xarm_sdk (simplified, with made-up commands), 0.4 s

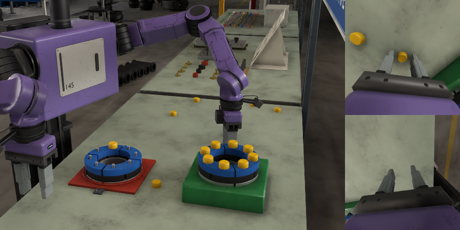R 393 -415 114, 0 0 -100, -96 -26 0, 44. L 543 200 17, 0 0 -100, 63 -78 0, 46. Base. Camera 1086 -916 595, -52 77 -36, 83 56 0
right.set_servo_cartesian([392.6, -415.3, 114.2, -180.0, -0.1, -74.8])
right.set_gripper_position(401)
left.set_servo_cartesian([542.7, 200.3, 17.4, 180.0, 0.2, 39.0])
left.set_gripper_position(414)
base.move(0.0, 0.0, 0.0)

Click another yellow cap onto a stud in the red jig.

right.set_servo_cartesian([392.6, -415.2, 114.2, -180.0, -0.1, -74.8])
left.set_servo_cartesian([542.8, 200.5, 16.9, 179.9, 0.1, 39.0])
left.set_gripper_position(91)
